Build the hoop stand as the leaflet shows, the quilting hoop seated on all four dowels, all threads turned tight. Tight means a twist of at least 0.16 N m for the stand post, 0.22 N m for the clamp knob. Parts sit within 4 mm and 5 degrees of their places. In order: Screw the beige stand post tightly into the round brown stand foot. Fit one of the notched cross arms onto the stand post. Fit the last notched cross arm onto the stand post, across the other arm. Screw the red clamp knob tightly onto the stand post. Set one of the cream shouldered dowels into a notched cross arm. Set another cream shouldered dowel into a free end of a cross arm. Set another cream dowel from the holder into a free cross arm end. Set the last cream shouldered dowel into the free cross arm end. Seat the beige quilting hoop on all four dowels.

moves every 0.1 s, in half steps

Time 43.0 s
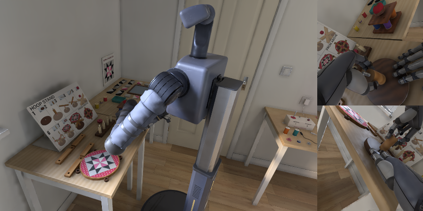C528 R491706517473596487414470458030t556604574i527644596m504654602r482645597l461621588e595650510 L457679504500600499561500421027t516476625i523434625m506434626r490460561l479460555e464637405

L501500502501604497500r500500497l500500498
Rm500492508 L501500502501602497500t499484496i499507498l500500498
L498500501501598497500r500499497l500499498
L498500501499592498500
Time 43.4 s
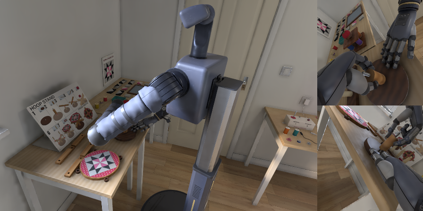C528 R491706517473596487414470458030t556604574i527644596m504653602r482645597l461621588e595650510 L458679504500600500483500401026t516476625i523434625m505435626r490460558l479460552e448623401

L499500503500590500500
L499500503500590500500r499499499l500499499
L498500501499592498500
L498500501499596498500
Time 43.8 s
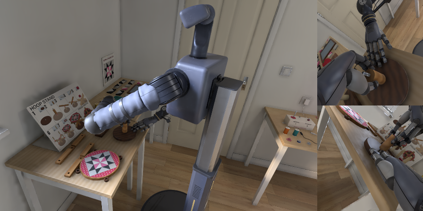C528 R491706517473596487414471458030t556604574i527644596m504654602r482645597l461621588e595650510 L458679504499600500426500432026t516476625i523434625m505435626r490459557l478459551e442616411

L499500503499602498500t498484496r500498499l500499499
L501500502499604498500e503480603
L501500502497606499500
L501500502498606501500e516470607
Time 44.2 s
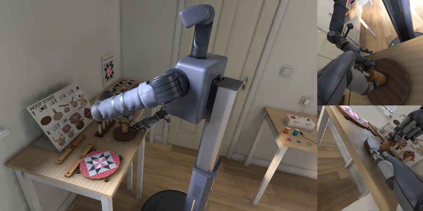C528 R491706517473596487414471458030t556604574i527644596m504653602r482645597l461621588e595650510 L458679504500600501400500501026t516476625i523434625m505435626r490457556l478458551e443612431

L501500502498606501500
L501500502498606501500
L501500502498606501500e532474584
L501500502498604501500
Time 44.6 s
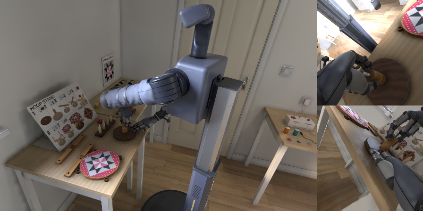C528 R491706517473596487414471458030t556604574i527644596m504653602r482645597l461621588e595650510 L458679504500600501422499563026t516476625i523434625m505435626r490457556l478458551e448607449

L501500502498602501500t497484496m501508497
L501500502498588501500
Rm500491509 L501500502498568501500
L501500502498540501500
